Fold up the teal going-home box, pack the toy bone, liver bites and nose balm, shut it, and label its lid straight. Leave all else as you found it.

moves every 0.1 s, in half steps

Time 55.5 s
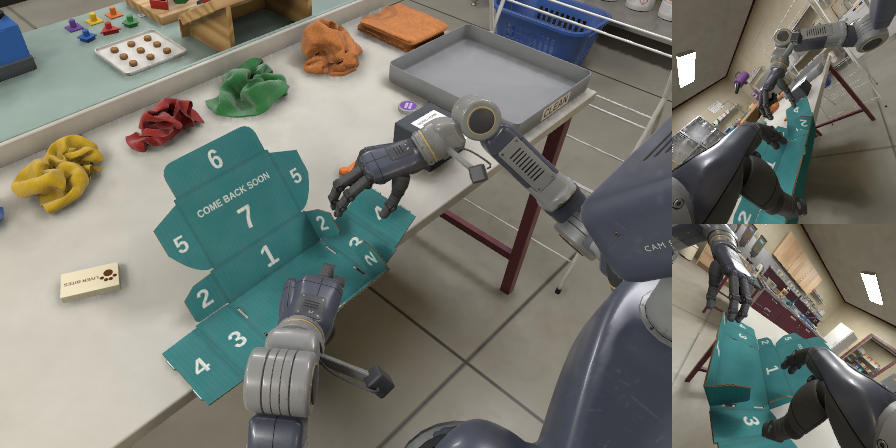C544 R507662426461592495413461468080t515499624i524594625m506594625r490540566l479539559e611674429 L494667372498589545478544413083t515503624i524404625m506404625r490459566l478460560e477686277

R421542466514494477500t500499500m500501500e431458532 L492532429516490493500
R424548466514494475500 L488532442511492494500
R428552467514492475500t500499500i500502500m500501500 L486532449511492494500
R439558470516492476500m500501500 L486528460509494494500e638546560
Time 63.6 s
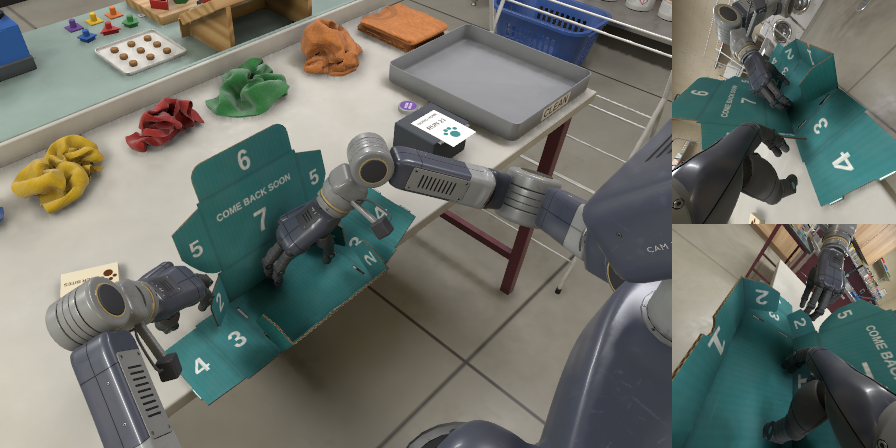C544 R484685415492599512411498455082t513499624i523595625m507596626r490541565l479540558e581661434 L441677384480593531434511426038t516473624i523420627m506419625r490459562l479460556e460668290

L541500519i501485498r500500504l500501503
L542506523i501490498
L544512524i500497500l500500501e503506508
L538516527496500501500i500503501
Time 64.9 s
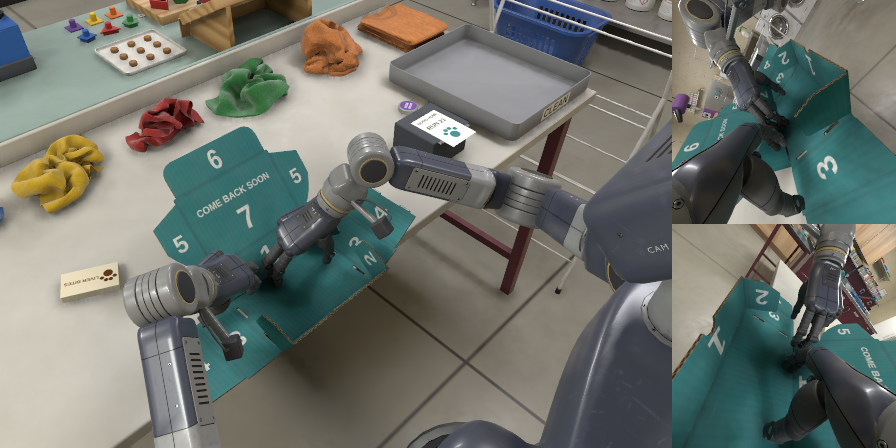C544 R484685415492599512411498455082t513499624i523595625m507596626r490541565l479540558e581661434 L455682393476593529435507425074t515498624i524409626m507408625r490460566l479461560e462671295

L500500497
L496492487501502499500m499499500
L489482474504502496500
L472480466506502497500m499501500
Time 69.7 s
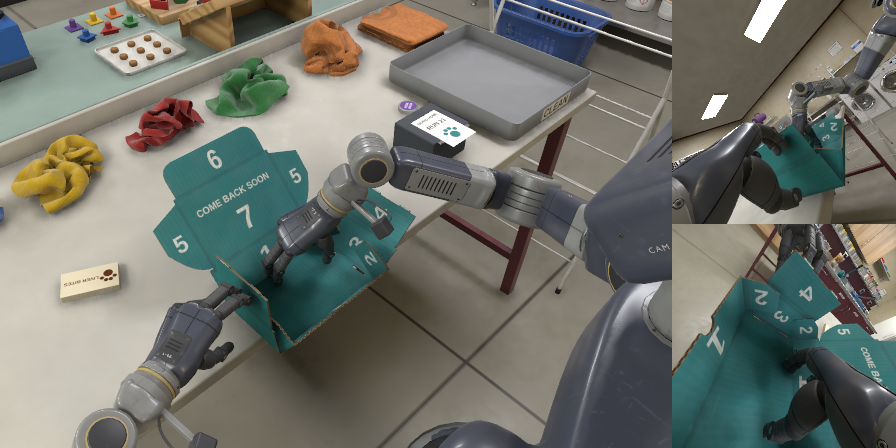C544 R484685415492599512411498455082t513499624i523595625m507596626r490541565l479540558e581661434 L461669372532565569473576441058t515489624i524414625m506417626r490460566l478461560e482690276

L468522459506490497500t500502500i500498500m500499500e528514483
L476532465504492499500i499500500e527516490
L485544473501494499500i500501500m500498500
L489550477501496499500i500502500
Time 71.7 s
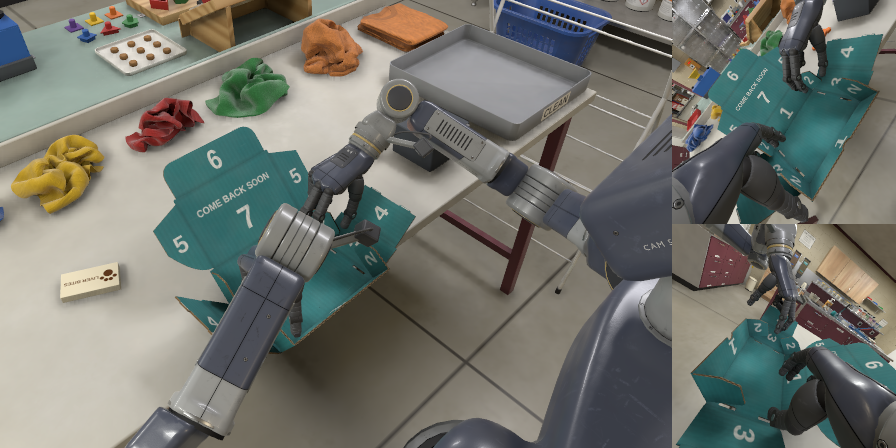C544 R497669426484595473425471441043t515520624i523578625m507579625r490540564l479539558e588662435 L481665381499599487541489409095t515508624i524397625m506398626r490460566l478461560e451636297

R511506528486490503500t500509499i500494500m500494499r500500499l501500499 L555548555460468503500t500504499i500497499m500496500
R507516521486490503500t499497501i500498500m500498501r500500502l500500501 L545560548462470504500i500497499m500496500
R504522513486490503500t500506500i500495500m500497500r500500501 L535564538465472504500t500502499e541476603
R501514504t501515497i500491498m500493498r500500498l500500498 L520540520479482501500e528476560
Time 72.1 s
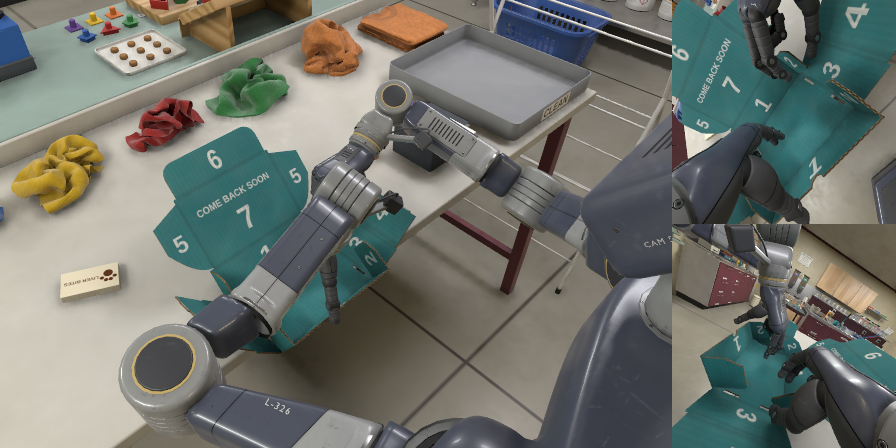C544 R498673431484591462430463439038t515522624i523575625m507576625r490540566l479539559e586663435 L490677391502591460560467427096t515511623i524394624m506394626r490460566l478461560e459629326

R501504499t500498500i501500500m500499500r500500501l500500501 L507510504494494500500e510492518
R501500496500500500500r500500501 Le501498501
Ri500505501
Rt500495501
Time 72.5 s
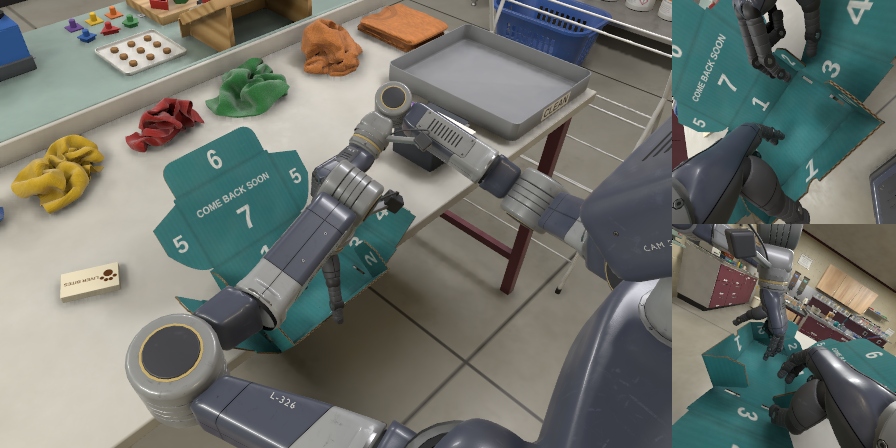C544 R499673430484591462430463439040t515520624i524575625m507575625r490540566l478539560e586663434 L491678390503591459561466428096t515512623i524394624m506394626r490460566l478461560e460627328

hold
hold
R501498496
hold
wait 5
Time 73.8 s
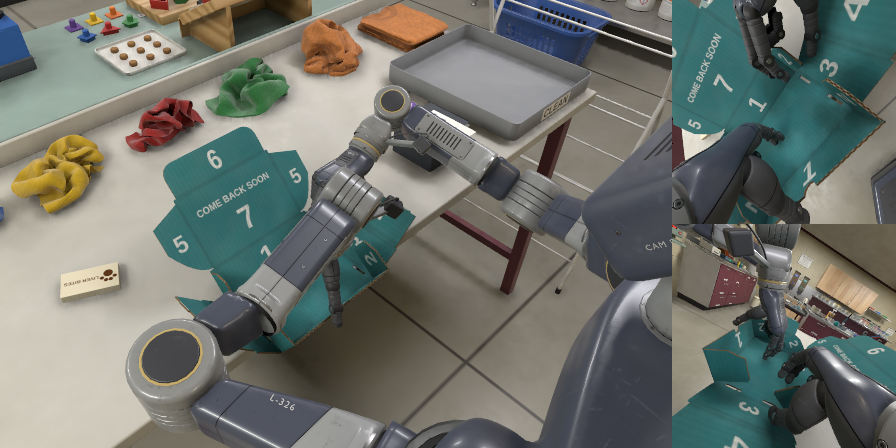C544 R499676431485591462430462439041t515519624i523575625m507575625r490540566l478539560e585664434 L490680391501592460558467426096t515512623i523396625m506394626r490460566l478461560e459629327

R506510489 L487510490496530499500
R510506479 L483510489496538499500
R513508476e520512497 L483510489496542499500i502498499e486502469
R514510477 L482510490496542499500
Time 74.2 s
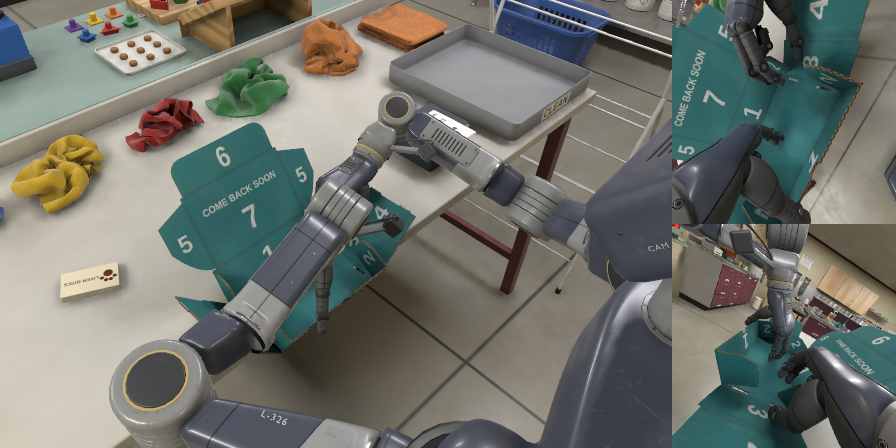C544 R501677428484591462431462439041t515519624i523575625m507575625r490540566l478539560e588666433 L487680389490592462537468413096t516513622i522395624m506394626r490460566l478461560e457629321

R514512477 L482508493496540499500i503498499
R514514477 L484508493496538499500
R513516479 L486508494494530500500t498498501i504498500
R511516480t500502500i500497500m500498500 L490508496494522500500
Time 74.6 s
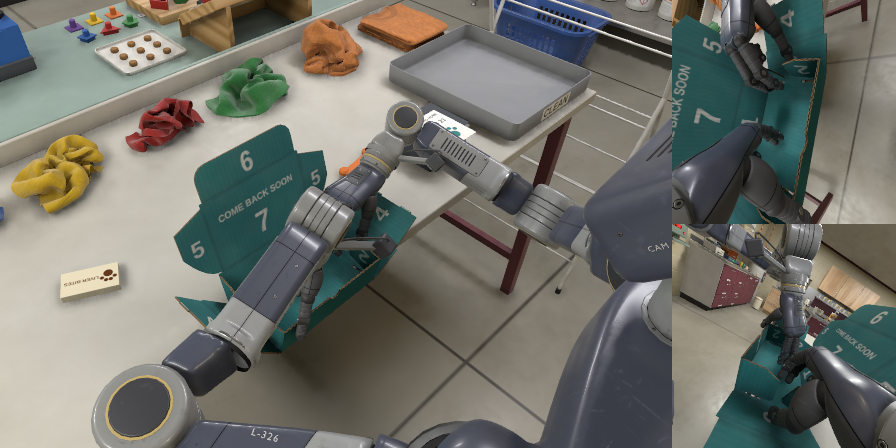C544 R504679423484591462431462438041t515519624i523575625m507575625r490540566l478539560e592671431 L483680389480592466512468406096t516513622i522394624m506394626r490460566l478461560e454631316

R507512487497500494500t500506500i500498500r500500499l500500499 L494508497496514499500
R503506497496500493500t501512498i500495499m500495499r500500497l500500497 Lt498497500
R500502500494500494500t501519496i499491499m499491498l501500497 Lt498497500i504500499
R500502500494500494500t501519495i499490498m499490497r500500497l501501497
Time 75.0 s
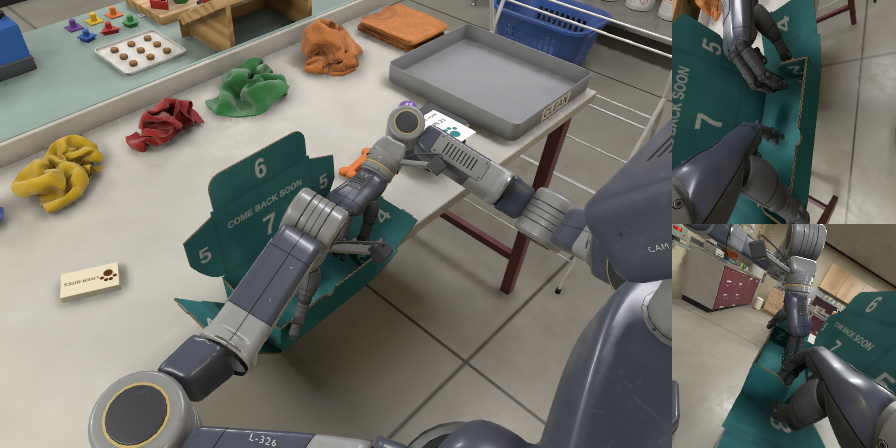C544 R505680421486591460430463439025t516530623i523570625m506570624r490541563l478539558e592671431 L482680389478592467507468406096t515512623i523394624m506394626r490460566l478461560e454631314

Rt501517495i499490498m500490497r500500497l501501498
R500504500t501510497i500493499m500493499l501501498 Lt502499500i503501500
Rt501508498i500494499m500494499r500500497l500500498 Li503503501
Ri500495499l500500498 Lt499497500i503506502
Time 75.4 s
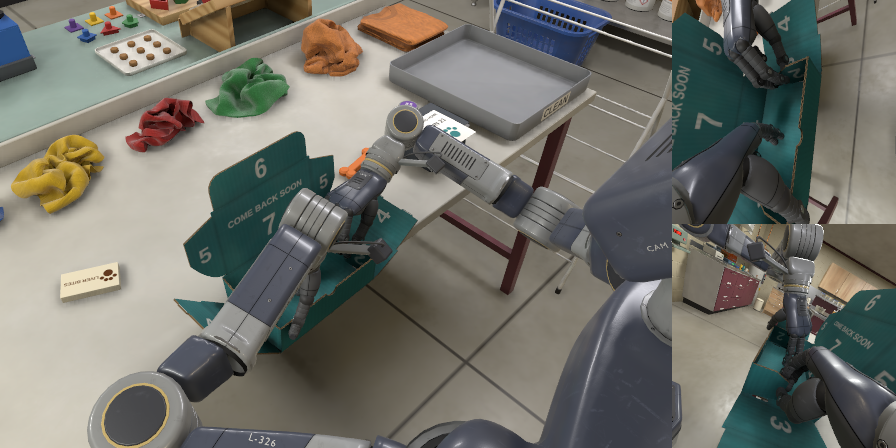C544 R505680421487590459430463439000t517545619i523560623m506560622r490541560l479540555e592671431 L482680389478592468507468405096t516512622i524394623m506394626r490460566l478461560e454632314

Rt500499501i500498500m500498500r500501497l500500498 Lt502497501i502508503
Rt499496502i500499500m500500501r500501497l500501498 Lt498496501i502510504
R501504499t499498501l500501498 Lt502497501i502512504
Rt500502500i500498500m500499500r500501498l500501498 Lt498497500i502513503
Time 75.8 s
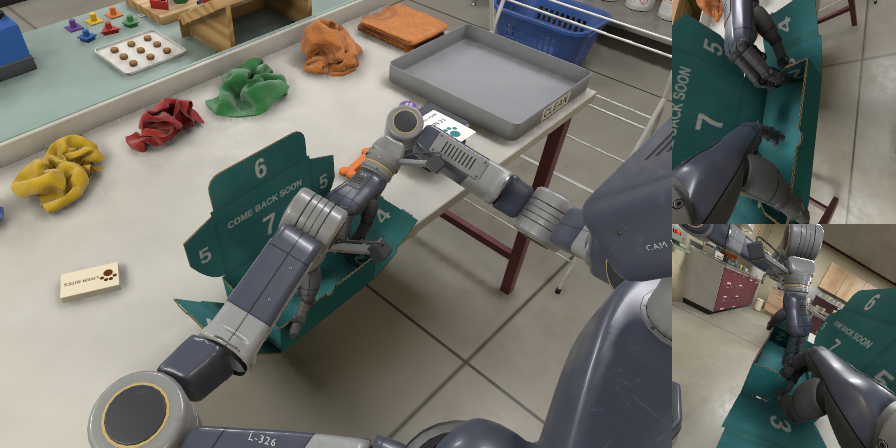C544 R505680421487590459429463440001t516543621i523559624m506559623r490542557l478541552e592671431 L482680389478592468507469405096t516510622i524396625m506394626r490460566l478461560e454632314

Rt502512495i499494498m500495498r500501499
Rm500494498 Lt497498500i501510502
R500504497t502513495i499492498m500492498 Lt501498501i501509502
Rt501512495m500493498
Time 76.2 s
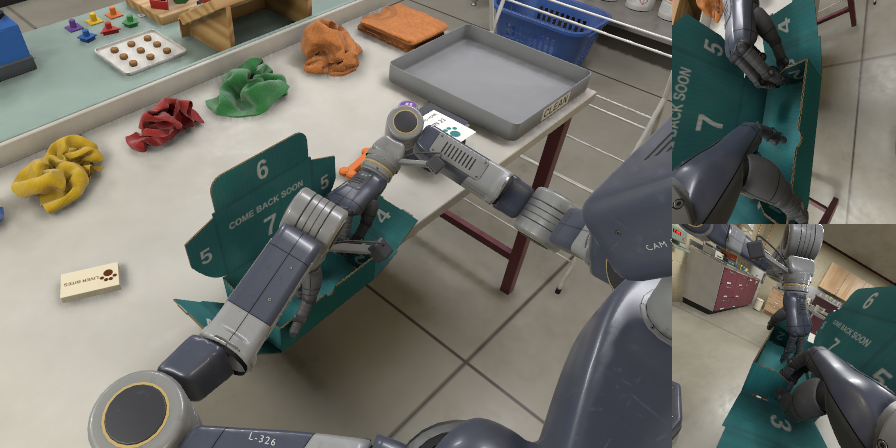C544 R505680422487590459429463440000t517546620i523559624m506557623r490542556l478542551e592671431 L482680389478592468507469405096t515510622i524402626m506394626r490460566l478461560e454632314

Ri499491498 Lt499498501i500507502
Rt501513494i498489496m500493497 Lt496498500i500505501
Lt497498500
Rr499501500 Lt501499500i500501500
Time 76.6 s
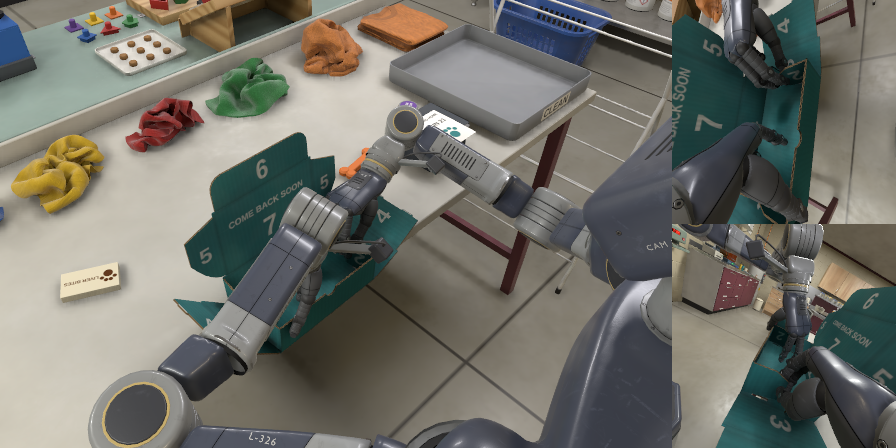C544 R505680422487590459429463440000t517547620i523558624m506556623r490542556l478542551e592671431 L483680389478592468506468405093t514508623i524406627m506394626r490460566l478461560e454632314

Rt501514494 Li500498499
Lt498500500i500497499
Lt497503501i500496499
Lt498504500
Lt499503500i499496499
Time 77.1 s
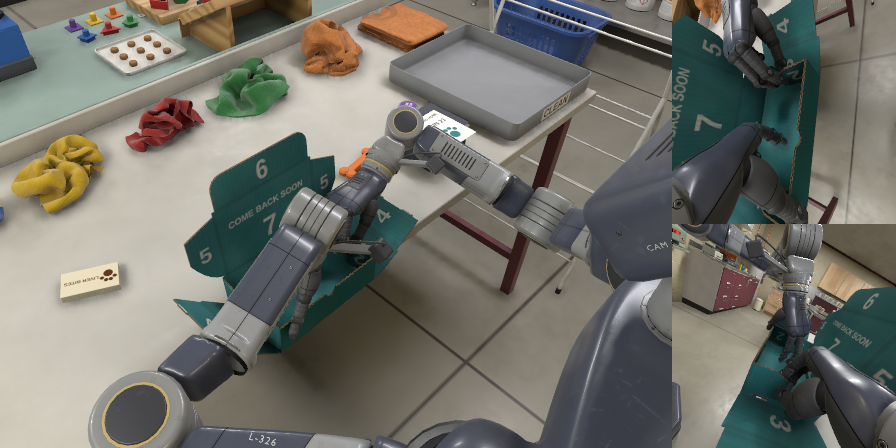C544 R505680421487590459429463440000t517547621i523558624m506556623r490543556l478542551e592671431 L483680389478592467506468405096t514511623i524405627m506394626r490460566l478461560e454632314

Lt501502500
L497506494i499496499
R501506499501500499500 L499496493t502500500i499495499
R501506499503500500500 L497484486500500500500t501498501i500498500
R501506499503500503500 L482468465517506494500t500492502i500498500m500505500r500500499l501500499e483500429
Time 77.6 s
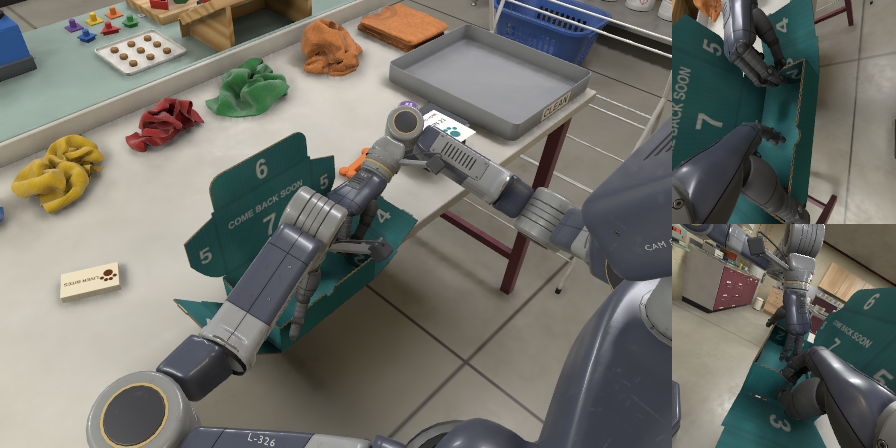C544 R505680422487591460430463439000t517547621i523558624m506556623r490543556l478542551e592671431 L482679388479592467506468406096t515512623i523400626m506394626r490460566l478461560e454631313

R500506497503500503500 L463460440531512489500t500495502i501499500r500500501l501500500e478524367
L454460431537514486500r500500501e491544343
R500504497501500499500 L452460432540514486500t500496501m500499500r500500501
L452462435541514487500t500488502i500505501m500503500r500500498l500499498
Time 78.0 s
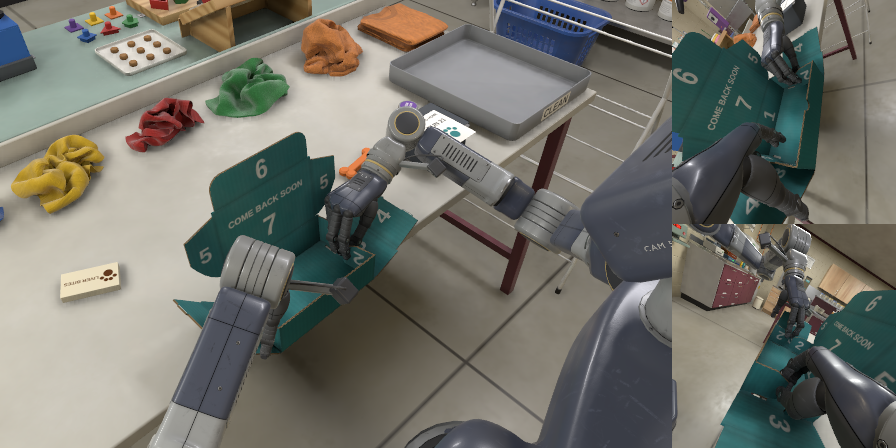C544 R504681421485591462430463439000t517547621i523558624m506556623r490543556l478542551e593672431 L473670375486599496494495400092t515506625i524399626m506398626r490460567l479461560e452640281

L449468435538514487500t500497500i500503500m500504500r500500499l500499500
L445472436537514486500t500499499l500500501
L444478438537514486500t500502499i500501499m500504500r500500501l500501501
Rt501515493i499488496m499492497 L441486440535514487500t500499499i500502499m500504499e564578451
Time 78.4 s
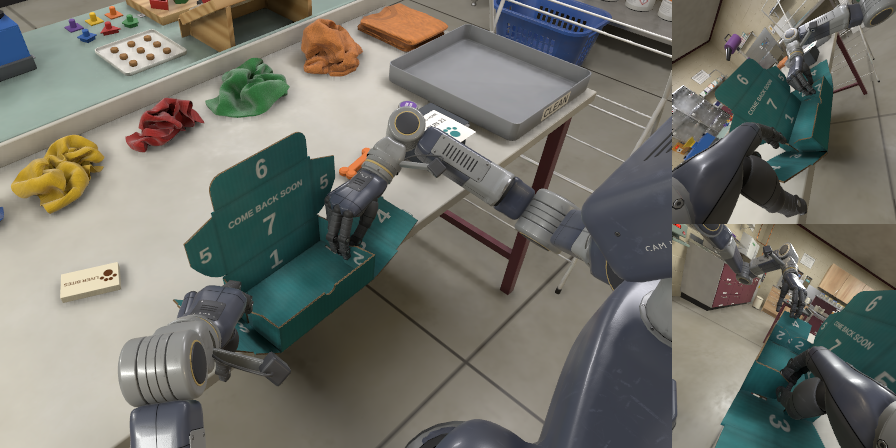C544 R504681422485591462430463439000t517547621i523558624m506556623r490543556l478542551e593672431 L462664362498596527485526405084t515502625i524403626m506402626r490460566l479461560e466660258

L439498445535514487500t500497500m500504500e558572473
L438520454537514486500i500504500m500505500e554574497
L444542469538516487500t499496500i500505500m500505500
L470564496538516487500i500505500m500505500
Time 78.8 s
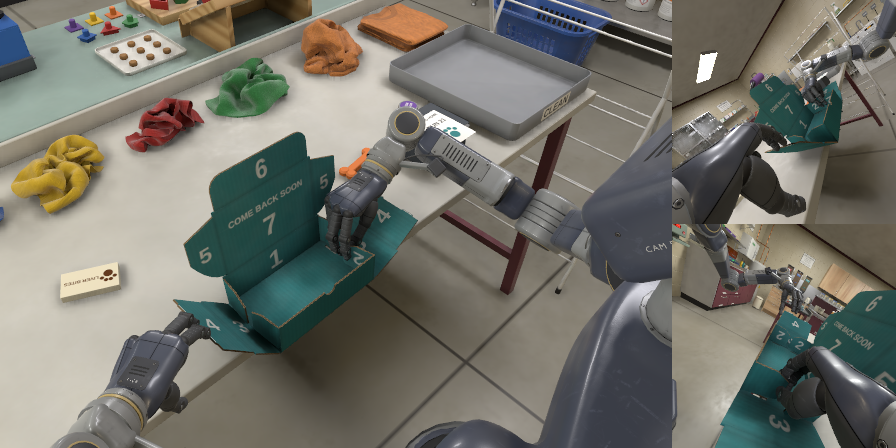C544 R504681422485591462430463439000t517547621i524558625m506556624r490543556l478542551e593672431 L449667353512584553479554419076t515499625i524408626m506408625r490460566l478461560e479677256

L500578523537514486500t500497500i500504500m500505500
L525574540537514486500t500497500i500505500m500505500
Ri497488496m500491496 L538558541534514489500t500497500i500505500m500504500e542550543
L527532524520508494500t500497500m500503500
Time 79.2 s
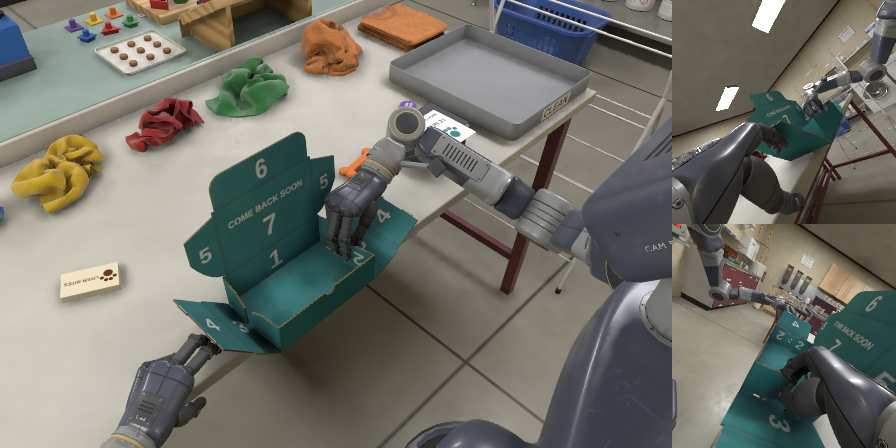C544 R504681422485591462430463439000t517547621i524558625m506556624r490543556l478542551e593672431 L453682361527563572478577440066t515495625i523414625m506414625r490460566l478461560e490692267

Lt500497500
Rt502516492i498487495 Li500502500m500502500
L500498500t500491500i500505500m500505499r500500498l500499498
L501494501500498500500t500501500i500497500m500497500r500500501l501500500
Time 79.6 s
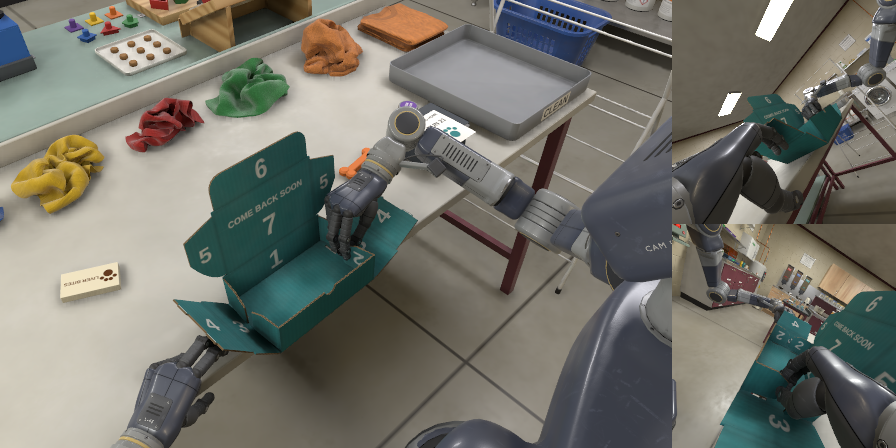C544 R504680422485591462430463439000t517547621i523558625m506555624r490543556l478542551e593672431 L454683362528561574478579442059t515491625i523417625m506417625r490460566l478461559e491693268

L508474503508492497500r500500501
L518452510513490496500t500503500i500497500m500497501r500500501
L527442533508500497500
L535442555503512500500t500497500i500503500m500503500e455478514
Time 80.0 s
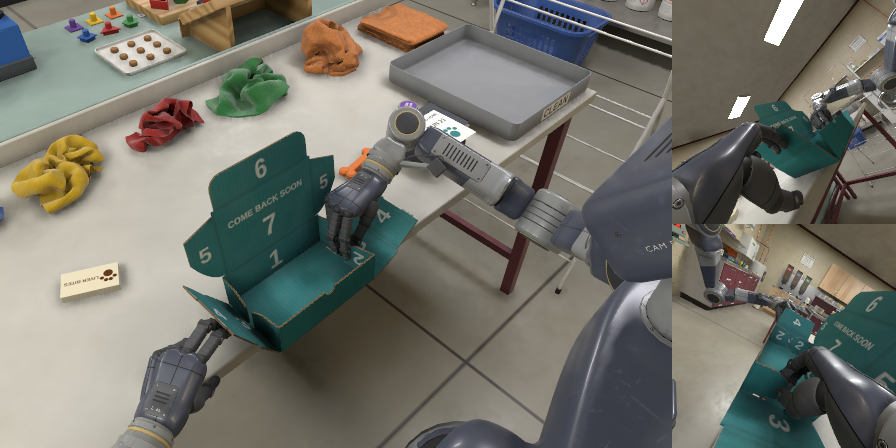C544 R504680422485591462430463439000t517547621i523558625m506555624r490543556l478542551e593672431 L457674365527556578482583447062t515492625i523415625m506414626r490460566l479461560e492694269

L542456568497524503500t500496500r500500499e432466522
L546474572492530503500t500492499i500503500m500504499r500500497l500500498e425460535
L545494568486534508500t501489499i500505500m500506499e423452548
L539510557480536514500t500493499r500500497l501500497e426444553
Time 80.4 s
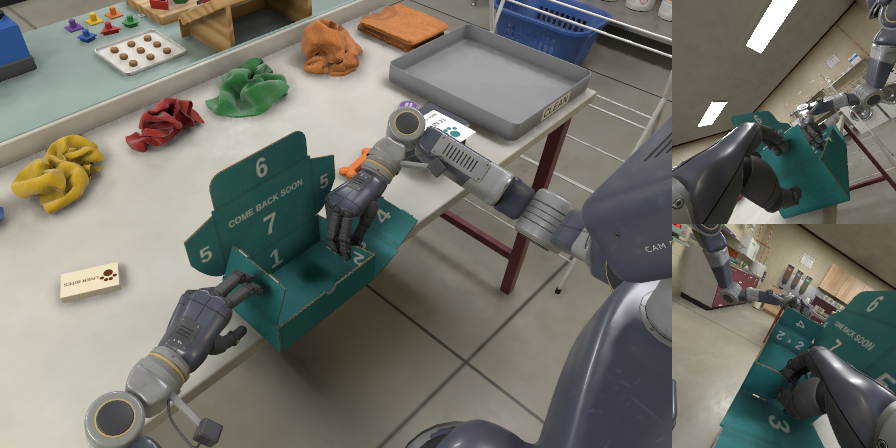C544 R504681422485591462430463439000t517547621i523557625m506556625r490543556l478542551e593672431 L467668380541562567467578447050t515484624i523420625m506419625r490460564l479461558e476685276

L525520540474530517500t500491499i500505499m500507499r500500497l501499497e438444545
L514524523473520521500t499503500i501500500m500501500r500500502l500500502e450448532
L506524511476510521500r500500502l500500502e465458518
L501522501477506520500t500503501r500500504l500500503
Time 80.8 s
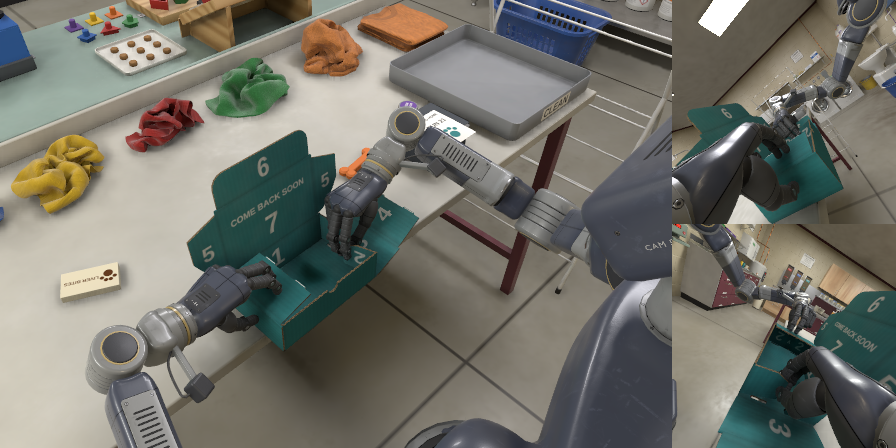C544 R504681422485591462430463439000t517547621i523557625m506556625r490543556l478542551e593672431 L470673386541579546448561441044t515482624i524422625m506423624r490460564l479461558e465674284

L499518499476504521500t501495500i500502500m500502501r500499501
Rm499490495 L499514501477504525500t501491499i499504500m500504500r500499498l500499498
L500512503487502535500r500500497
L501514504497500545500r500500497e486470491
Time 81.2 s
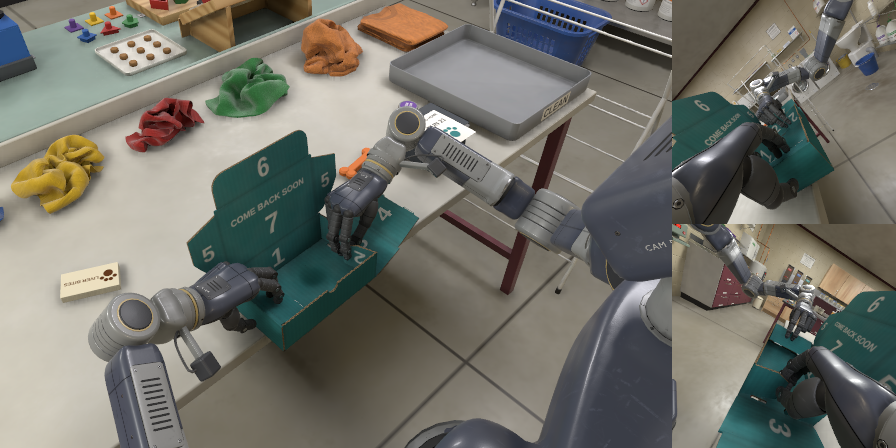C544 R504681422485591462430463439000t517547621i523557625m506556625r489543556l478542551e593672431 L469677385524591533436540435037t516476623i524423625m506423625r490459564l479460557e460666285

L501516507503496551500t500499500r500500497l500500498e489474486
L501518507503492554500r500500497l500500498
L503518506503490554500t500498500i500505500m500503500r500499498l500500498
L503514506501488550500r499499498l500499498
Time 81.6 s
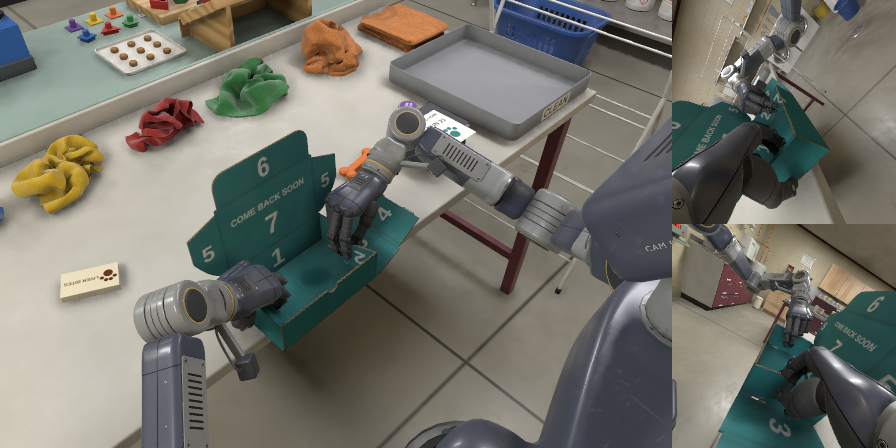C544 R504681422485591462430463439000t517547621i523557625m506556625r489543556l478542551e593672431 L468681387485593534428513432035t516474623i523423625m506425625r490460560l478460555e458660282

L501508501496488535500t500497500i500505500m500503500
L500502500490490521500t500496500i500506499m500503500
L499500499493494510500t500495499i500506499m500504499r500499499l501500499
L500500497497498503500t500494499i500507499m500504499r500499498l501500499
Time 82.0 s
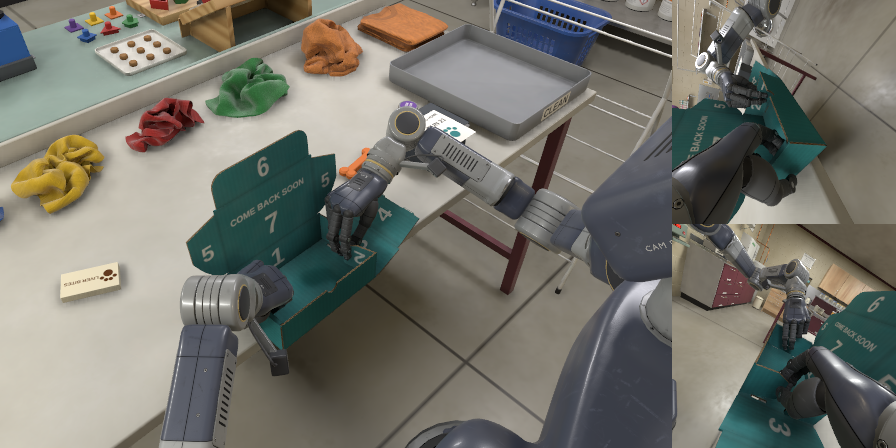C544 R504681422485591462430463439000t517547621i523557625m506555625r489543556l478542551e593672431 L468682388466590528432497427027t516470623i524427625m506429624r490459559l478459553e455655283

L500500497t500494499i499507499m500504499r500499498l500499498
Lr500499498
Lt500494499i499507499m500504500
Lt500492498i500508499m500505499r500500501l501500500
